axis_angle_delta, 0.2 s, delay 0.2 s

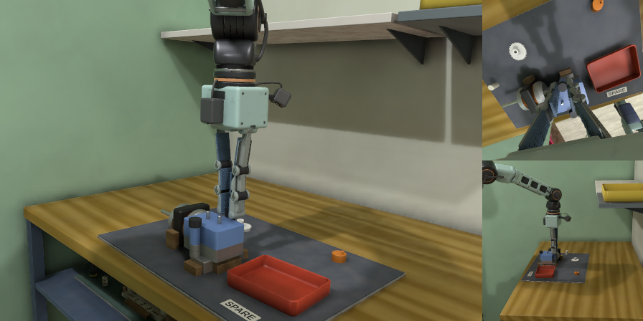R 536 162 95, 0 0 -100, -10 -100 0, 17. Base. Camera 95 -313 288, 68 71 -19, 72 -69 3

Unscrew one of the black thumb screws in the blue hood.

position: 0.1 0.0 -0.1; rotation: -0.04 0.00 -1.00 1.1; gripper: 3.2
